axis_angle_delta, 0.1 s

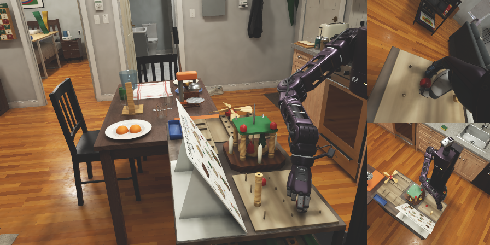R 417 246 28, -7 -16 -99, 42 89 -17, 34, tips 13 16 104, 20 62 105, 6 62 105, -8 34 51, -18 33 46. Base. Camera 800 914 617, -6 -91 -40, -99 9 -5

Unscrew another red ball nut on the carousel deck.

position: 0.0 0.0 1.2; rotation: -0.01 0.09 -1.00 0.2; gripper: 3.3; thumb: 0.0 0.0 0.0; index: 0.0 0.0 0.0; middle: -0.1 0.0 0.0; ring: 0.0 0.0 0.2; little: 0.0 0.1 0.2
base: 0.0 0.0 0.0
